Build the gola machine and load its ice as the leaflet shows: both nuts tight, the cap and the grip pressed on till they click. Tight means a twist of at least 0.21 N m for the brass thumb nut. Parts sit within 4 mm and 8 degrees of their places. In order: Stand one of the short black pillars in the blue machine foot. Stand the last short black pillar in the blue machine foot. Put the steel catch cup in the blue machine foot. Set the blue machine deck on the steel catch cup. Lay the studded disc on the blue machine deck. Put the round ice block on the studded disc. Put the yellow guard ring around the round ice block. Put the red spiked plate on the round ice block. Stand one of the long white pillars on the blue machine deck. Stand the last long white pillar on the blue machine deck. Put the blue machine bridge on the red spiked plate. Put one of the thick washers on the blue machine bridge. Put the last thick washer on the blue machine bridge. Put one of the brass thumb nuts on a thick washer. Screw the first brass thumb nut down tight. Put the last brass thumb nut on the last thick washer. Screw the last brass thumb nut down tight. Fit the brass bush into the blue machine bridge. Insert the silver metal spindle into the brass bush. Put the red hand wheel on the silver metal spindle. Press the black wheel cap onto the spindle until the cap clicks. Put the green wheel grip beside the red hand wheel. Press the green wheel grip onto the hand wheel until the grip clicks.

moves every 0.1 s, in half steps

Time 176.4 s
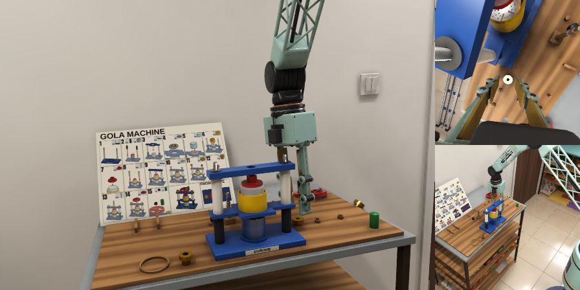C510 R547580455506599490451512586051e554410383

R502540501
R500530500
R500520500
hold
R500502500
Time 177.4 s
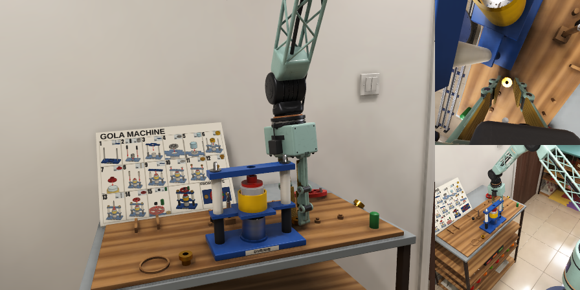C510 R547587455506599490451512586032e554415386

hold
hold
hold
hold
R500484500
R500464500500498500500
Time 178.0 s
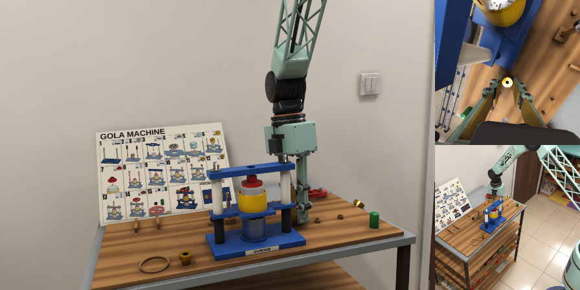C510 R547585455506599490451511586031e554414386

R500430500502484501500
R500406500503470504500
R500384500502456505500
R500380500502448505500
R497388496500448504500
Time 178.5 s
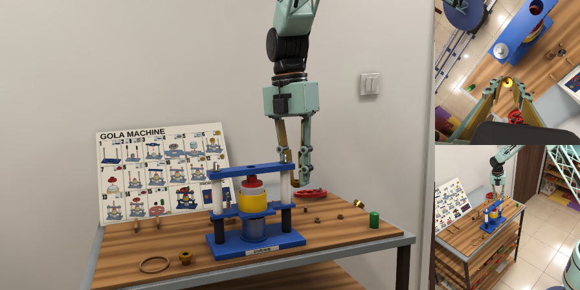C510 R547558455504600496423506564031e556396373

R497398494500452504500
R492410489501458503500
R489420483499462502500
R486434476501466503500
R482448470498470504500
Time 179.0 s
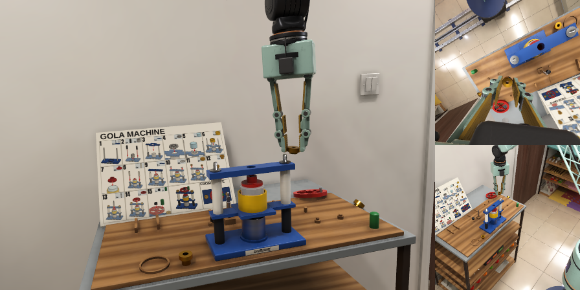C510 R544536450503600499405503532031e557382359

R477458458498470504500
R472464451500470504500
R471472448501476503500
R474480452499482502500
R482498467
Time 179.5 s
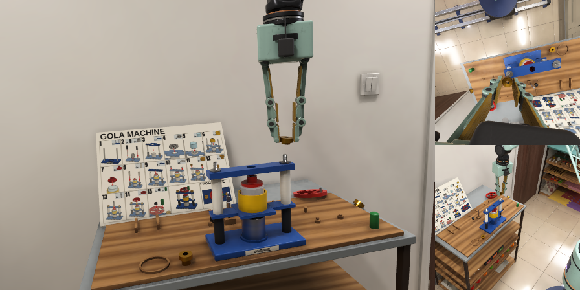C510 R537529438501600501400501510031e555372346

R490516481
R495522493496500503500
R498520499
hold
R500504500
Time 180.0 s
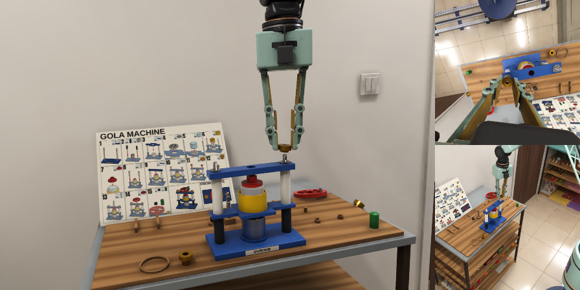C510 R536533436500600499400500510031e554373347

hold
hold
hold
R500500500500500496500
R497502501499500490500
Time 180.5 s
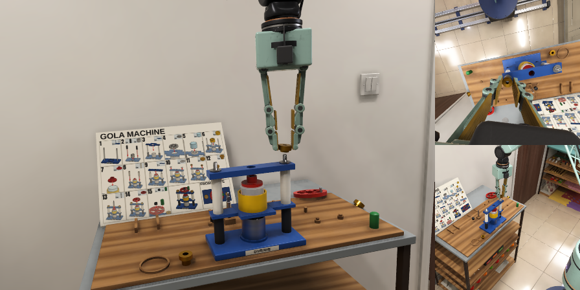C510 R536533436501600499400501510031e554373347

R496502500499500486500
R497504501500498484500
R498504499500498487500
R497506501
R500508500
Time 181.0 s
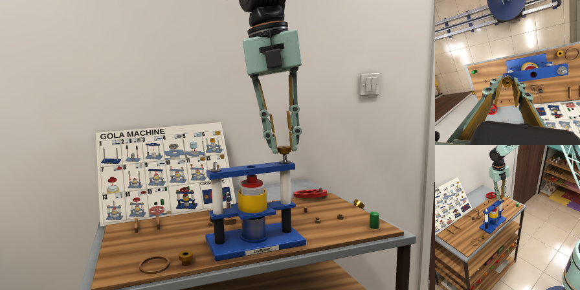C510 R536534436511599499401511509031e548375349

R502510501
R500510500
R500510500
R500510500
R500510500
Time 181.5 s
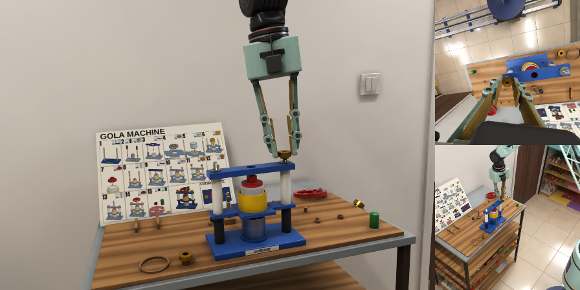C510 R536537436511599499401511509031e548376350

R500508500
hold
R500500500
hold
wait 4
R500500500500500500511
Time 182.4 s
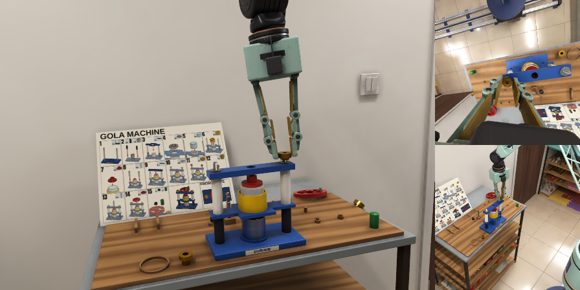C510 R536537436511599499401511509031e548376350

hold
hold
hold
R500500500499506502500
R500500500502516505500
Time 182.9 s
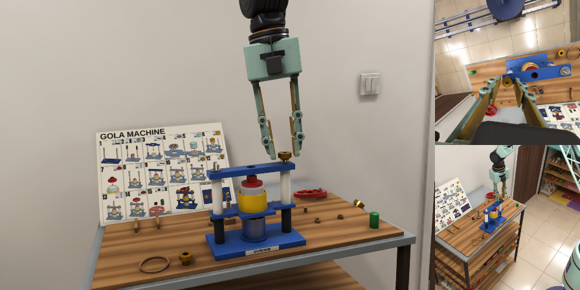C510 R536537436511599499401511511042e548376350

R503502499503528511500
R503502499504536514500
R503502499502532513500
R500500500501522510500
R502498501502512505478
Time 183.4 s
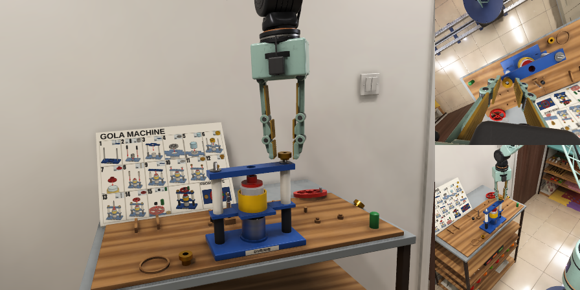C510 R536538436502600500406502535042e553375350

hold
hold
hold
hold
hold
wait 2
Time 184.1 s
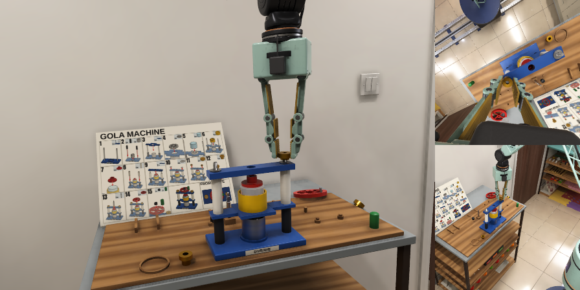C510 R536538436500600500407500538030e553375350

R498500499500534500500
R498500499500570500500
R500500500500582500500
R500500500500582500500
R500500500500582500500
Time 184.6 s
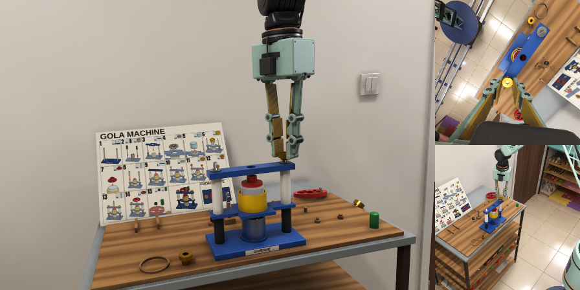C510 R536538436500600500442500581030e553375350

R498500499500582500500
R498500499500582500500
R498500499500582500500
R500500500500582500500
R500500500500582500500
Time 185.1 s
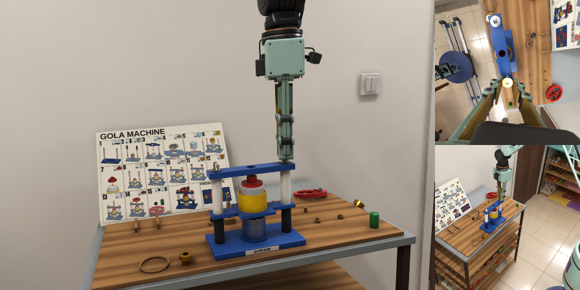C510 R537538436500600500516500599030e553375350

R498500499500582500500
R497500501500582500500
R497500501500580500500
R499500502502582501500
R499500502502582501500
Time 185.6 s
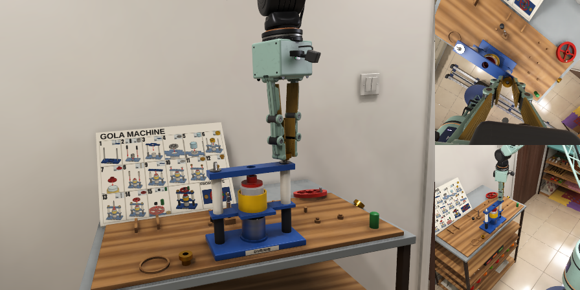C510 R536538436500600500580500559030e553375350

R499500502500582500500
R499500502500582500500
R499500502502582501500
R499500502502582501500
R499500502500582500500
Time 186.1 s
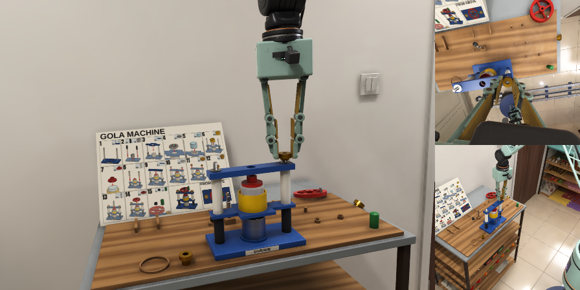C510 R536538436500600500599500486030e553375350

R499500502500582500500
R499500502500582500500
R500500500500582500500
R500500500500580500500
R500500500500580500500
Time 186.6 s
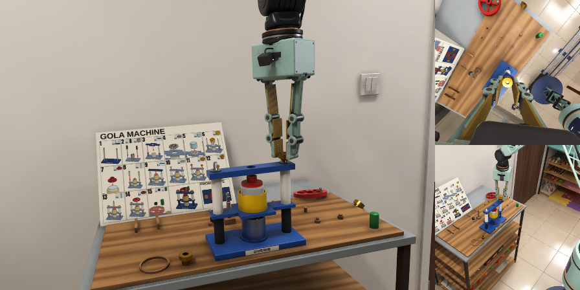C510 R536538436500600500561500421030e553375350

R500500500500582500500
R500500500500582500500
R500500500500582500500
R500500500500582500500
R500500500500582500500
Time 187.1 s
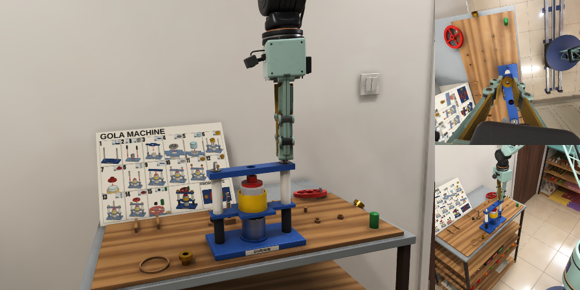C510 R536538436500600500488500401030e553375350

R500500500500582500500
R500500500500582500500
R500500500500582500500
R500500500500582500500
R500500500500576500510
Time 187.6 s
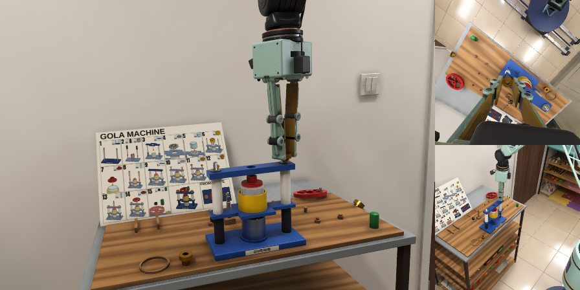C510 R536538436500600500422500438030e553375350

R500500500500546500500
R500500500500516500500
hold
R500500500500494500500
R501500498500466500500
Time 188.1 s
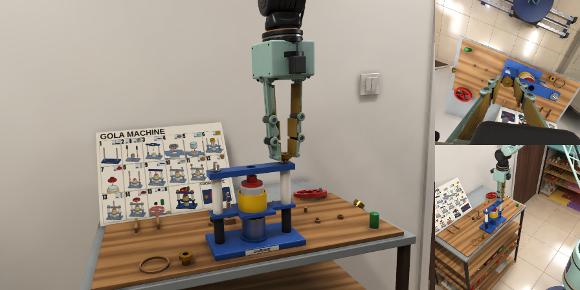C510 R536538436500600500411500455040e553375350

R500500500500436500500
R500500500500420500500
R500500500500418500500
R500500500500420500500
R500500500500420500500
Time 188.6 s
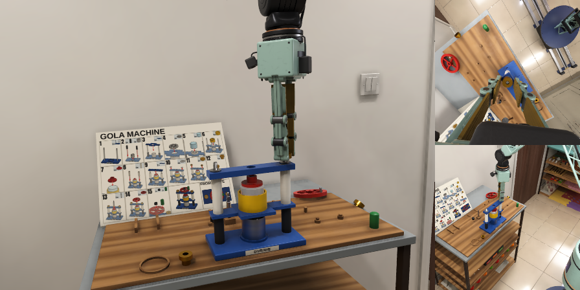C510 R536538436500600500461500408040e553375350

R500502500500420500500
R500500500500420500500
R500500500500420500500
R500500500500420500500
R500500500500420500500
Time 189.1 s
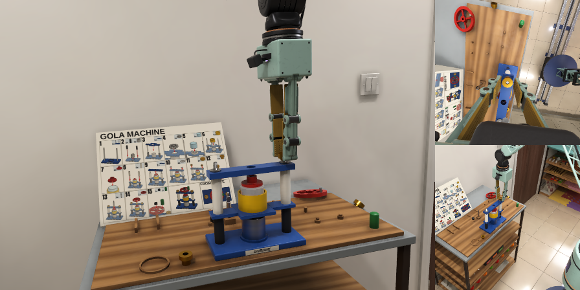C510 R536538436500600500535500406040e553375350

R500500500500420500500
R500500500500420500500
R500500500500420500500
R500500500500420500500
R500500500500420500500
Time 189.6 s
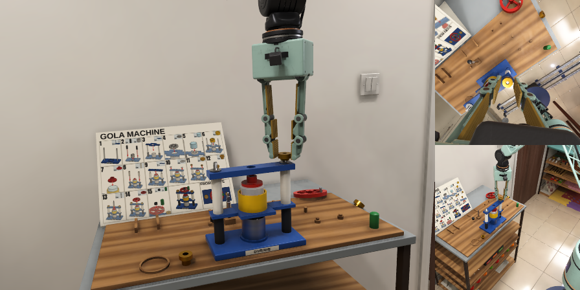C510 R536538436500600500586500450040e553375350

R500500500500420500500
R500500500500420500500
R500500500500420500500
R500500500500420500500
R500500500501420498500
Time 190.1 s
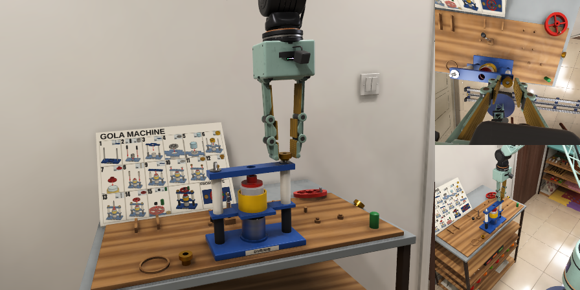C510 R536538436500600500595500531040e553375350

R500500500501420498500
R500500500500420500500
R500500500500420500500
R500500500500420500500
R500500500500420500500
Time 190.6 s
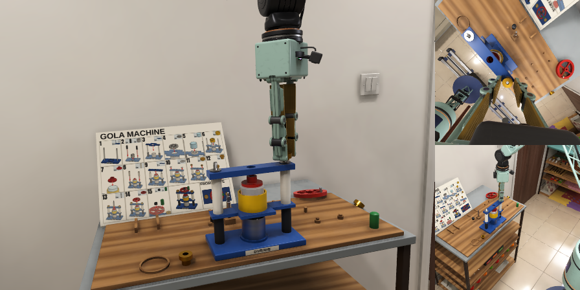C510 R536538436500600500554500584040e553375350

R502500501500420500500
R500500500500420500500
R498500499500420500500
R500500500500420500500
R500500500500420500500
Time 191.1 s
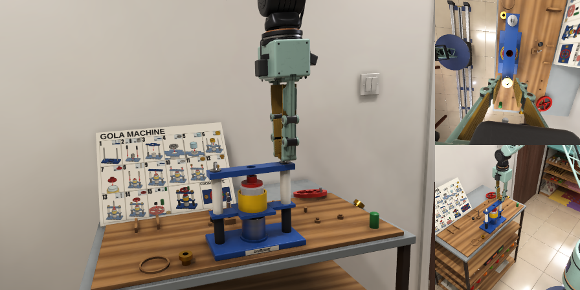C510 R536538436500600500474500596040e553375350

R500500500500420500500
R500500500500420500500
R500500500500420500500
R500500500500420500500
R500500500500420500500
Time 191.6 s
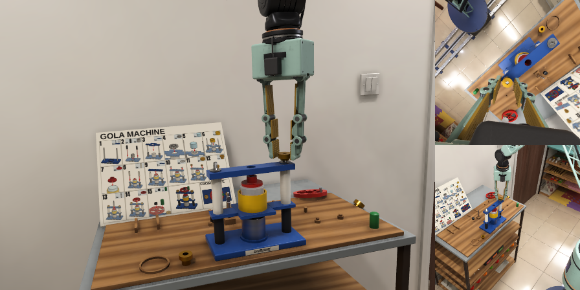C510 R536538436500600500418500558040e553375350

R500500500500420500500
R500500500500430500500
R500500500500462500500
R500500500500490500500
R500500500500500500500
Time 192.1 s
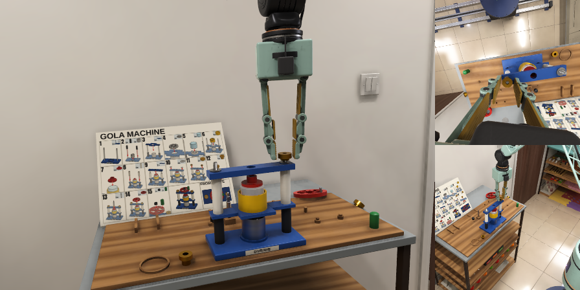C510 R536538436500600500400500506040e553375350

R500500500500500500481
hold
hold
hold
hold
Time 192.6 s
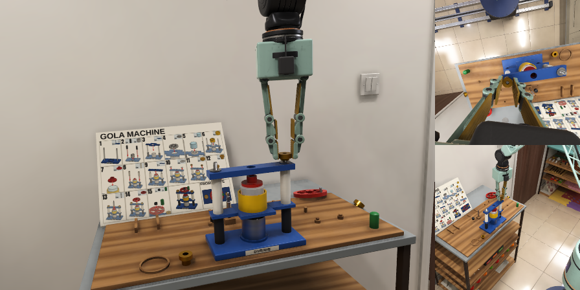C510 R536538436500600500400500506030e553375350

hold
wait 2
R500500500500534500500
R500500500500568500500
R500500500500580500500
R500500500500580500500
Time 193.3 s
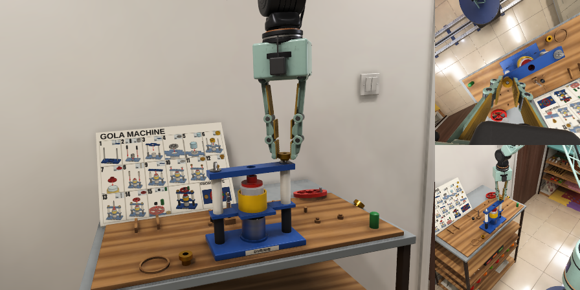C510 R536538436500600500411500545030e553375350

R500500500500580500500
R500500500500580500500
R500500500500580500500
R500500500500580500500
R500500500500582500500
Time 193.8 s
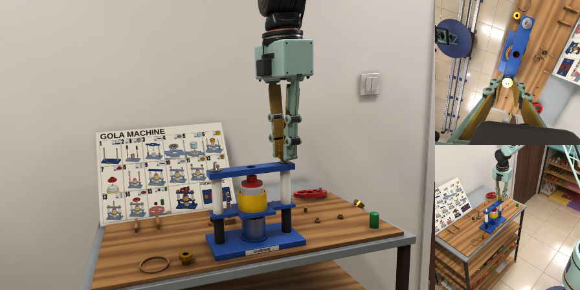C510 R536538436500600500466500594030e553375350

R500500500500580500500
R500500500500580500500
R500500500500580500500
R500500500500580500500
R500500500500580500500
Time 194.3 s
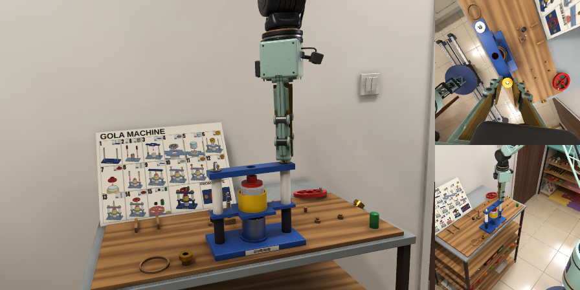C510 R536538436500600500540500591030e553375350

R500500500500580500500
R500500500500580500500
R500500500500580500500
R500500500500580500500
R500500500500582500500
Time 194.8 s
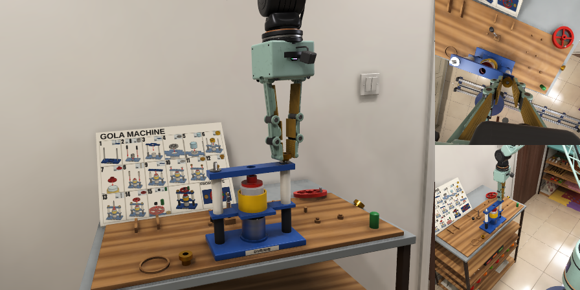C510 R536538436500600500592500538030e553375350

R500500500500580500500
R500500500500580500500
R500500500500580500500
R500500500500580500500
R500500500500580500500
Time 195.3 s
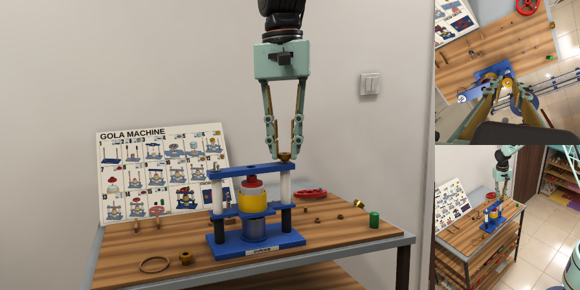C510 R536538436500600500593500464030e553375350

R500500500500580500500
R500500500500580500500
R500500500500582500500
R500500500500580500500
R500500500500580500500
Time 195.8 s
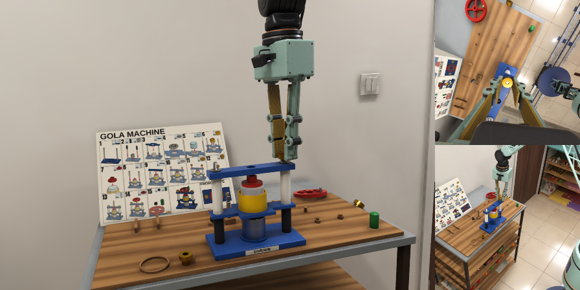C510 R536538436500600500543500409030e553375350

R500500500500580500500
R500500500500580500500
R500500500500580500500
R500500500500582500500
R500500500500582500500
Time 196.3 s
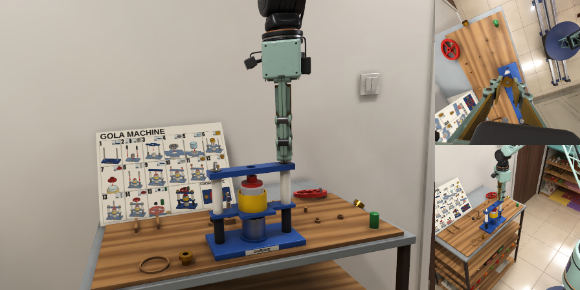C510 R536538436500600500468500405030e553375350

R500500500500580500500
R500500500500580500500
R500500500500580500500
R500500500500570500510
R500500500500540500500
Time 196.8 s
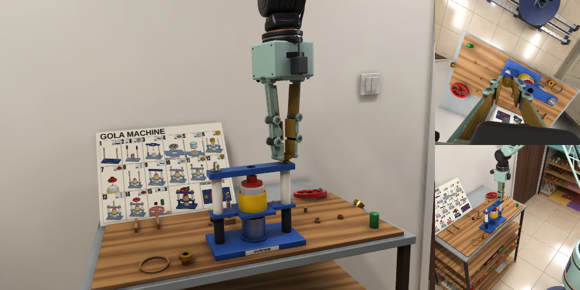C510 R536538436500600500413500451031e553375350

hold
hold
R500500500500488500500
R500500500500458500500
R500500500500432500500
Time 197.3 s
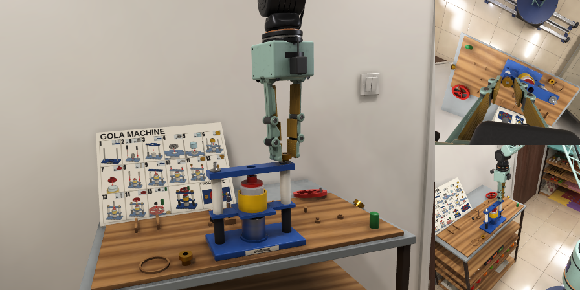C510 R536538436500600500417500444040e553375350

R500500500500420500500
R500500500500418500500
R500500500500420500500
R500500500500420500500
R500500500500420500500
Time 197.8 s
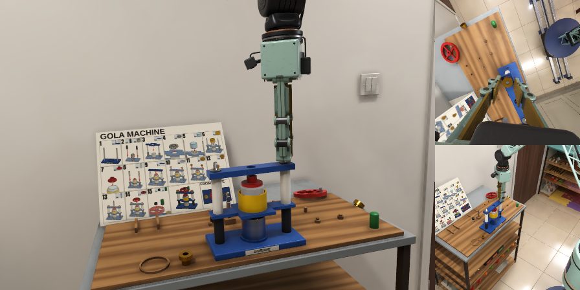C510 R536538436500600500471500404040e553375350

R500500500500420500500
R500500500500420500500
R500500500500420500500
R500500500500420500500
R500500500500420500500
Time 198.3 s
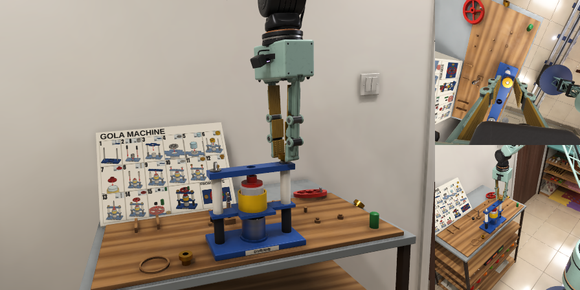C510 R536538436500600500552500414040e553375350

R500500500500420500500
R500500500500420500500
R500500500500420500500
R500500500500420500500
R500500500500420500500
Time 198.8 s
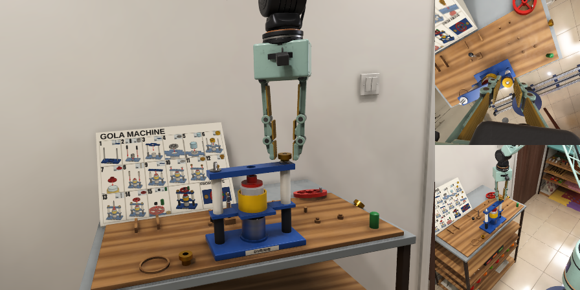C510 R536538436500600500596500474040e554375350

R500500500501420498500
R500500500501420498500
R500500500498420499500
R500500500498420499500
R500500500500420500500
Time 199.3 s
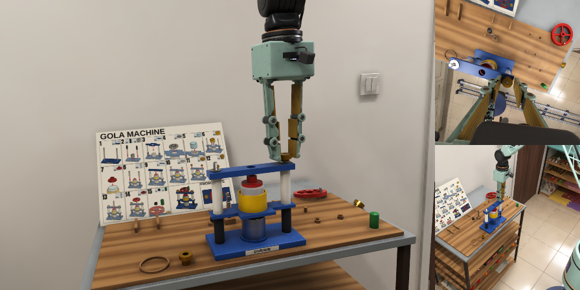C510 R536539436500600500588500548040e553375350

R500500500500420500500
R500500500500420500500
R500502500500420500500
R501500498500420500500
R500500500500420500500
